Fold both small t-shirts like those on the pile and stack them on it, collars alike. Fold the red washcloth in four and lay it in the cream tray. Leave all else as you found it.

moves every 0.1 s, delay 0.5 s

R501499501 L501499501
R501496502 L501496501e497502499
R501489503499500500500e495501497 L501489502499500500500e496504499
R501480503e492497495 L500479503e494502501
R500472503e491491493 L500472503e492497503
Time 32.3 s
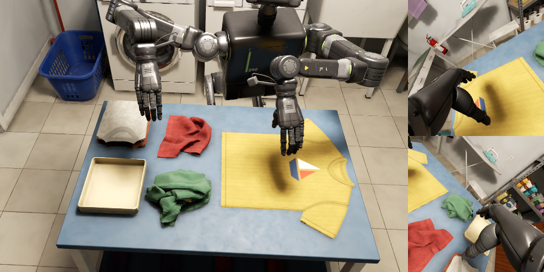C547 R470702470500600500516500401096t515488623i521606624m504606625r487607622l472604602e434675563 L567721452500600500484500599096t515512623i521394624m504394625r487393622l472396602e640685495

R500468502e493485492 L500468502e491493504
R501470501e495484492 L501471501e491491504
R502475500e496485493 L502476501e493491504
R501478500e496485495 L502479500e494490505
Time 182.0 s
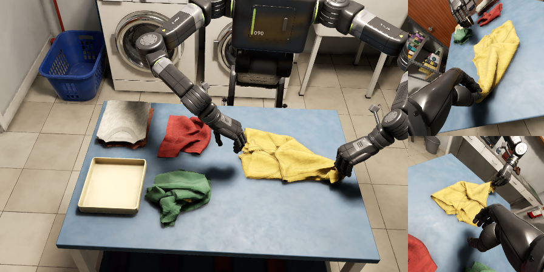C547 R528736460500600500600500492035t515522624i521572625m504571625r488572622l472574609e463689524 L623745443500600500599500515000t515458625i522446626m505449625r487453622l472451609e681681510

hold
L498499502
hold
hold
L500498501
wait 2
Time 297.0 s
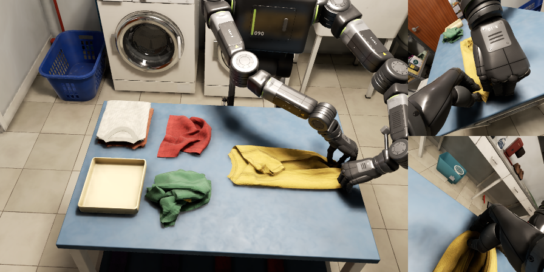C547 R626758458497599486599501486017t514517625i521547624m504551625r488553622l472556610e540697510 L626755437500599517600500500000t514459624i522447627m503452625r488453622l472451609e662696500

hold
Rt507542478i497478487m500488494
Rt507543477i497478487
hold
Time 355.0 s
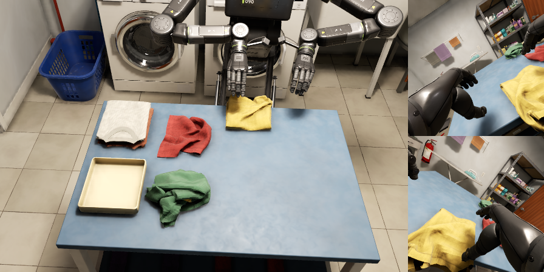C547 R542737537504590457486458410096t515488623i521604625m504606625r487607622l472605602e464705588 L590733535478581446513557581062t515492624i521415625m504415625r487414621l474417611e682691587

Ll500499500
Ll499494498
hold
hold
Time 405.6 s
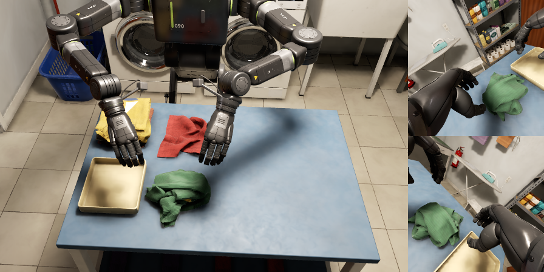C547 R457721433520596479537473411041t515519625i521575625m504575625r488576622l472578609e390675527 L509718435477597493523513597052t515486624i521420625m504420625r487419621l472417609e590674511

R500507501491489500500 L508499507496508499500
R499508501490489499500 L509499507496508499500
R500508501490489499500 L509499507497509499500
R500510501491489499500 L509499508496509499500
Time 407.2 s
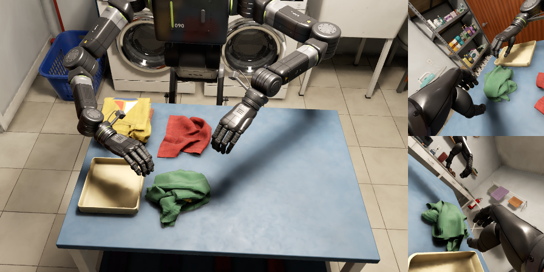C547 R462737431546577455572438468041t515519625i521575625m504575625r488576622l472578609e400712532 L523718446476595482566530569052t515486624i521420625m504420625r487419621l472417609e608677525

hold
hold
hold
hold
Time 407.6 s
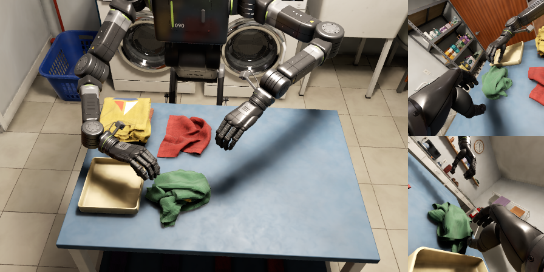C547 R466741431553572455572434479041t515519625i521575625m504575625r488576622l472578609e407716530 L526718449473594480573533559052t515486624i521420625m504420625r487419621l472417609e611679528

L499499501
R498499500 L498499501
R497499500
hold
L499499501
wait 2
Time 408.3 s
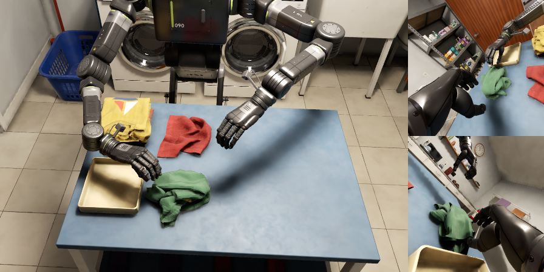C547 R466742431554571455572433480041t515519625i521575625m504575625r488576622l472578609e407716530 L526719449473594479574534558052t515486624i521420625m504420625r487419621l472417609e611679529

R501500500
R502501499
R503503498
R504505497
R506507495
R506508494
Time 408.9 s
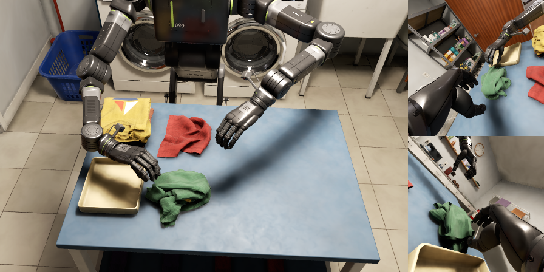C547 R466742431554571455572433480041t515519625i521575625m504575625r488576622l472578609e408716530 L526719449473594479574534558052t515486624i521420625m504420625r487419621l472417609e611679528

R507507495
R505506496
R504504497
R502503498
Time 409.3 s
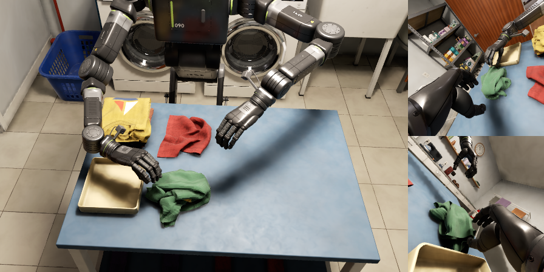C547 R467744430554571455572433480041t515519625i521575625m504575625r488576622l472578609e411716528 L526719449473594479574534558052t515486624i521420625m504420625r487419621l472417609e611679528

hold
hold
hold
Rt500507500i500495500m500495500r500495500l500494500
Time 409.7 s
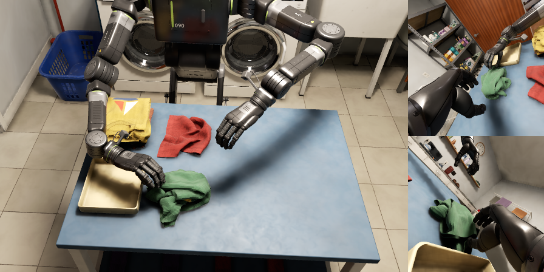C547 R470747427554571455572433480041t515519625i521575625m504575625r488576622l472578609e416715525 L526719449473594479574534558052t515486624i521420625m504420625r487419621l472417609e611679528

hold
Rt500506500i500495500m500495500r500495500l500494500
Rt500506500i500495500m500495500r500494500l500495500
Rt500505500i500495500m500495500r500494500l500495500
Rt500505500i500494500m500495500r500494500l501495500
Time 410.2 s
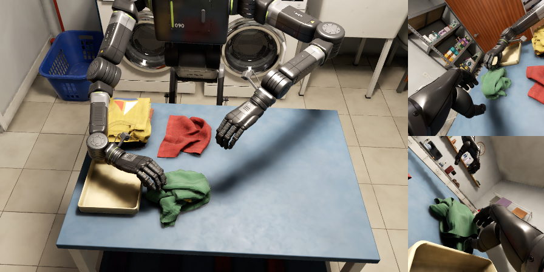C547 R470748427554571455572433480040t515519625i521575625m504575625r488576622l472577609e417715525 L526719449473594479574534558052t515486624i521420625m504420625r487419621l472417609e611679528

Rt500505500i500494500m500495500r500494500l501495500
Rt500505500i500494500m500495500r500494500l500495500
Rt500506500i500494500m500495500r500494500l500495500
Rt500506500i500494500m500495500r500494500l500495500
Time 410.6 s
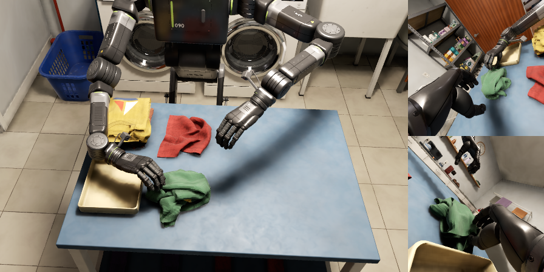C547 R470748427554571455572433480025t515528625i521568626m504567625r488568622l472569609e417715525 L526719449473594479574534558052t515486624i521420625m504420625r487419621l472417609e611679528

Rt500506500i500494500m500495500r500494500l500495500
Rt500506499i500493499m500495500r500494500l500495500
Rt500508499i500493499m500495500r500494500l500495500
Ri500493499m500495500r500494499l500495500
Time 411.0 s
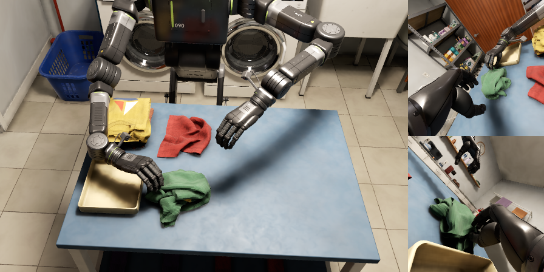C547 R470748427554571455572433480012t515534625i521560626m504561625r488560622l472563609e417715525 L526719449473594479574534558052t515486624i521420625m504420625r487419621l472417609e611679528

Rt499505499i500493498m500494499r500495499l500495500
Rt499502499i499497499m500494500l500495500
Rt500505498i499495498m500498499
Rt502523491i498487495m501495497
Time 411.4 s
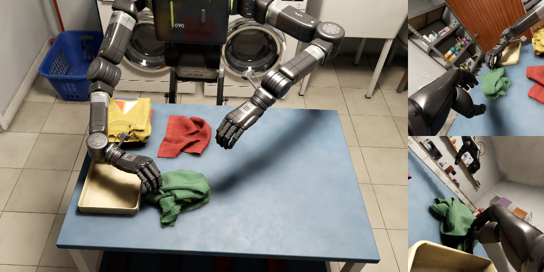C547 R470748427554571455572433480001t516539625i521555626m504555626r488553622l472556609e417715525 L526719449473594479574534558052t515486624i521420625m504420625r487419621l472417609e611679528

Rt505539480i498478490m501491494
Rt507549469i497471485m501487492
hold
Rt507547470
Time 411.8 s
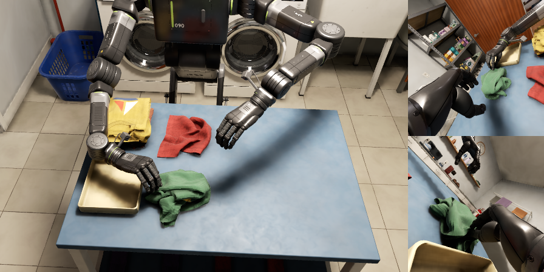C547 R470748427554571455572433480000t515538626i521553626m504551626r488547621l472550609e417715525 L526719449473594479574534558052t515486624i521420625m504420625r487419621l472417609e611679528

hold
hold
hold
hold
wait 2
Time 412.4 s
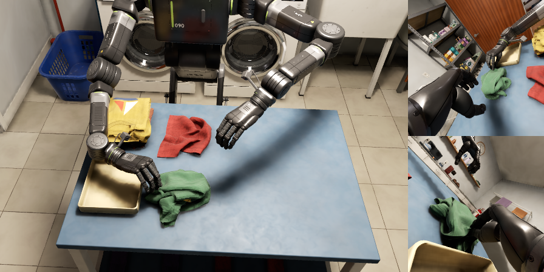C547 R470748427554571455572433480000t515541625i522553626m505552626r488547621l472549609e417715525 L526719449473594479574534558052t515486624i521420625m504420625r487419621l472417609e611679528

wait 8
R500495502e492507501 Le500505499
R500492503
R500488504501500500500
R501481504501501499500
R502478505502501499500
R503477506502501499500
R503474506502501499500
R504474506502502499500
R504473506
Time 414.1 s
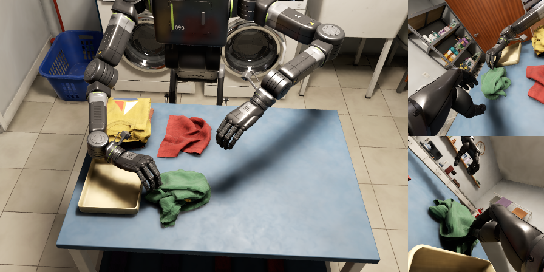C547 R470745427554572455572433480000t515541625i522553626m505552626r488547621l472549609e413716526 L526719449473594479574534558052t515486624i521420625m504420625r487419621l472417609e612680528

R506474506501502499500
R505477505501502500500e489489500
R505480504501502499500e490489499
R503485503e493491499
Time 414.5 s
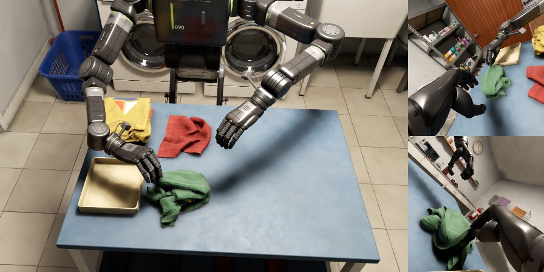C547 R472735429554572457570433476000t515541625i522553626m505552626r488547621l472549609e407715528 L526719449473594479574534558052t515486624i521420625m504420625r487419621l472417609e612680528

R503489503500501499500e497495499
R501493502500501500500e499498500
hold
hold
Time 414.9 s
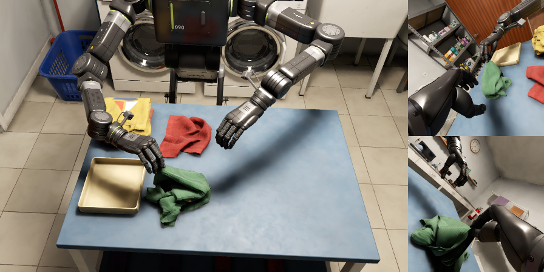C547 R474727431553573456570433473000t515541625i522553626m505552626r488547621l472549609e403711528 L526719449473594479574534558052t515486624i521420625m504420625r487419621l472417609e612681528

hold
hold
hold
R500499502
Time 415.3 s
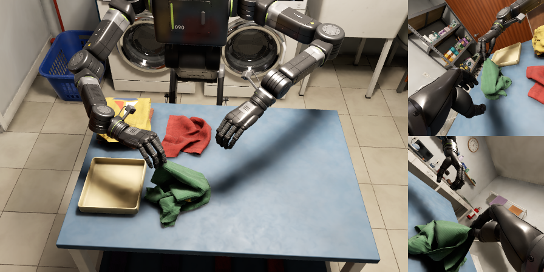C547 R475724431553573456569433472000t515541625i522553626m505552626r488547621l472549609e402710528 L526719449473594479574534558052t515486624i521420625m504420625r487419621l472417609e612680528

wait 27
R500498501
R500494501 L501498502
R501489501500501500500 L503497502
R501481501500502499500 L506496503499501501500
R502475502500503499500 L509495504
R504468502500503499500 L512495505499500501500
R505464501500503499500 L514494506499500501500
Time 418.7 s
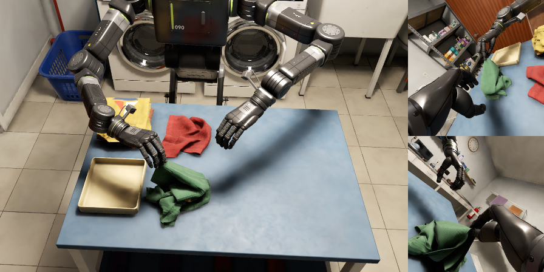C547 R475723431553573456569433472000t515541625i522553626m505552626r488547621l472549609e402709528 L526719449473594479574534558052t515486624i521420625m504420625r487419621l472417609e612680528

R506461501500503498500e494476494 L514494506499500502500
R507461501500503498500 L515494506498500502500
R508461502500503498500 L515494506498500502500
R508461502500503498500 L516495506498500502500
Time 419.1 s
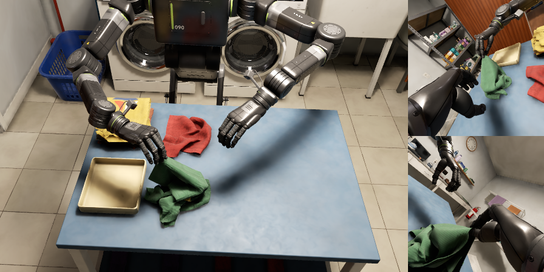C547 R476717431552572454568433470000t515541625i522553626m505552626r488547621l472549609e399705527 L529718450472594478574535557052t515486624i521420625m504420625r487419621l472417609e614681531

R509461502500504498500 L515494506498500503500
R509461501500504498500 L515494506498500503500
R511461501499503498500e501470494 L516494505498500503500
R511462501499503498500 L516494505498500503500
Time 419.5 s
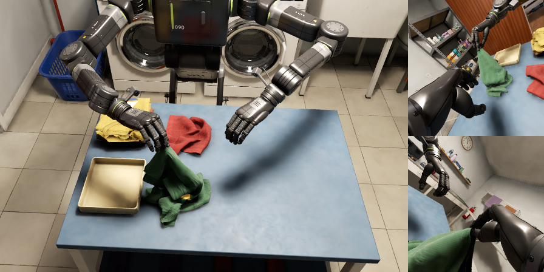C547 R479700431552571452564431467000t515541625i522553626m505552626r488547621l472549609e397696525 L535716452470592476573539556052t515486624i521420625m504420625r487419621l472417609e618681536

R513463502499503498500 L516495505498500503500
R514463502500503497500 L516494506498501503500
R515463503499502497500 L517495506497501503500
R515464502499502498500 L517495506497501503500
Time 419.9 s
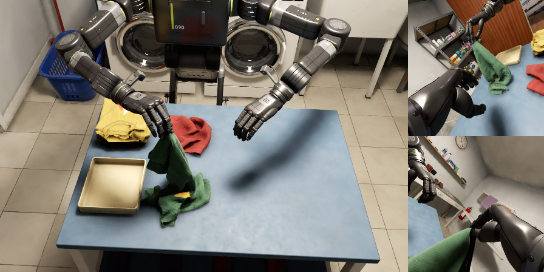C547 R483686431551570450561429464000t515541625i522553626m505552626r488547621l472549609e397685523 L542714454466590474572543555052t515486624i521420625m504420625r487419621l472417609e621682541

R516465502499502498500e510470497 L516495505497501503500
R517464502499503498500 L516494505497501504500
R517465503499503497500 L516494505497501504500
R517465503499503497500 L516494506497501504500
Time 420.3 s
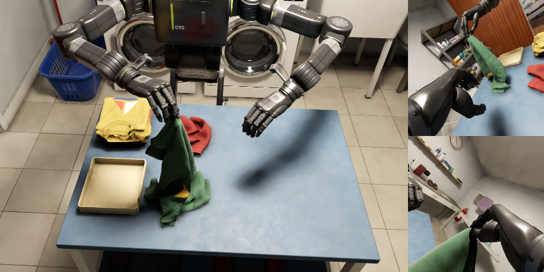C547 R488673431551568448558428462000t515541625i522553626m505552626r488547621l472549609e399674521 L547712455463588472570547554052t515486624i521420625m504420625r487419621l472417609e624683547

R516465503499503497500 L515494506497502504500
R517464503498503497500 L516494505497502505500
R517464503498503497500e517475500 L515493504496502505500
R517465503498502497500e517477501 L515493505496502506500
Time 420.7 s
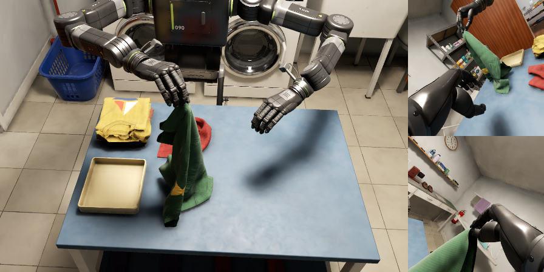C547 R494660431551566445555426462000t515541625i522553626m505552626r488547621l472549609e403662520 L554710456458585469568552551052t515486624i521420625m504420625r487419621l472417609e626684552

R517464503498502496500e519476501 L515492505496502506500
R517466503498503496500 L515492505496502506500
R515470503 L513493503496502505500
R512475503499502497500 L510494503497502505500
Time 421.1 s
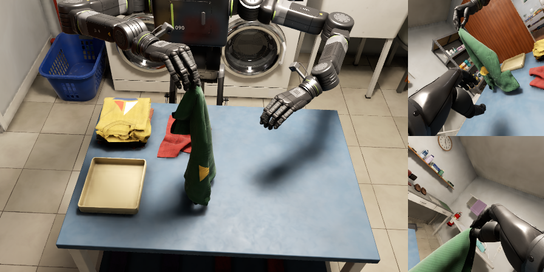C547 R502647432552563442550423461000t515541625i522553626m505552626r488547621l472549609e409652520 L560708458452581466566559547052t515486624i521420625m504420625r487419621l472417609e628684556

R509480502 L507495503497502504500
R506485502499501498500 L505496502498501503500
R502491501499501499500 L502496502
hold
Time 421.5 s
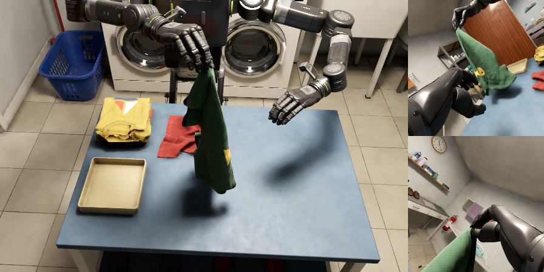C547 R510632432552559439545420461000t515541625i522553626m506552626r488547621l472549609e416644521 L567705459444574463562567541052t515486624i521420625m504420625r487419621l472417609e629684559

hold
L499499501
hold
hold
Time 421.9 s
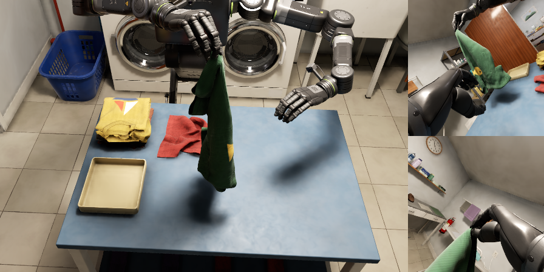C547 R513627432553558438543418461000t515542625i522553626m505552626r488547621l472549609e419641521 L569704460440571462559571538052t515486624i521420625m504420625r487419621l472417609e629685560

hold
hold
hold
hold
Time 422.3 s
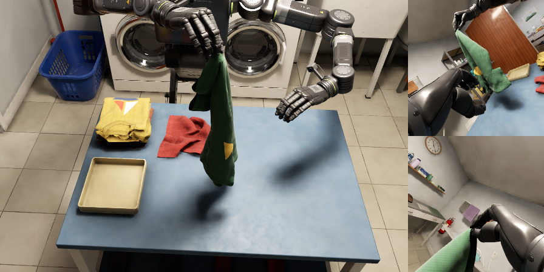C547 R513627432553557437543418461000t515542625i522553626m505552626r488547621l472549609e419641520 L569704460440571462559571538052t515486624i521420625m504420625r487419621l472417609e629685560

hold
hold
hold
hold
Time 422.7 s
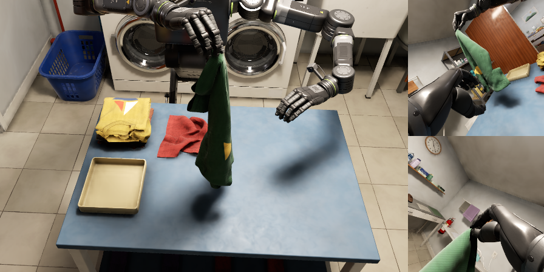C547 R513627432553557437543418461000t515542625i522553626m506552626r488547621l472549609e419641520 L569704460440571462559571538052t515486624i521420625m504420625r487419621l472417609e629685560

hold
hold
hold
hold
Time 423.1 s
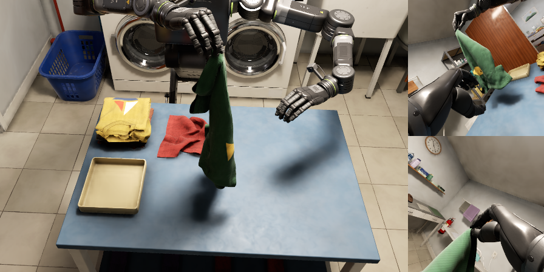C547 R513627432553557437543418461000t515542625i522553626m505552626r488547621l472549609e419641520 L569704460440571462559571538052t515486624i521420625m504420625r487419621l472417609e629685560

hold
hold
hold
hold
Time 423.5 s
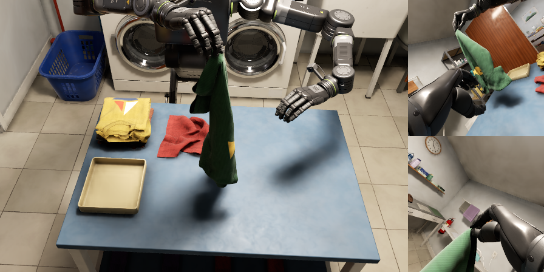C547 R513627432553557437543418461000t515542625i522553626m505552626r488547621l472549609e419641520 L569704460440571462559571538052t515486624i521420625m504420625r487419621l472417609e629685560

hold
hold
hold
hold
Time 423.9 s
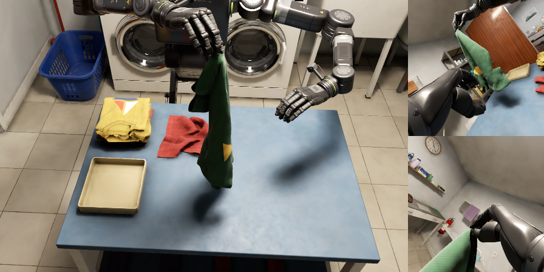C547 R513627432553557437543418461000t515542625i522553626m506552626r488547621l472549609e419641520 L569704460440571462559571538052t515486624i521420625m504420625r487419621l472417609e629685560

hold
hold
hold
B500501500
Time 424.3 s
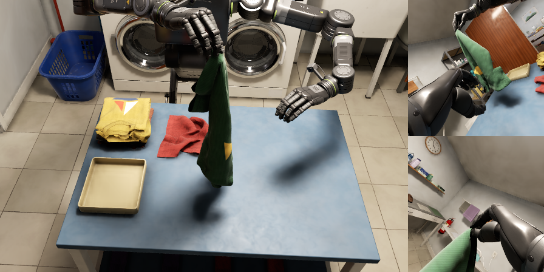C547 R513627432553557437543418461000t515542625i522553626m506552626r488547621l472549609e419641520 L569704460440571462559571538052t515486624i521420625m504420625r487419621l472417609e629685560

B500506500
B499514500
B499523500
B499531500
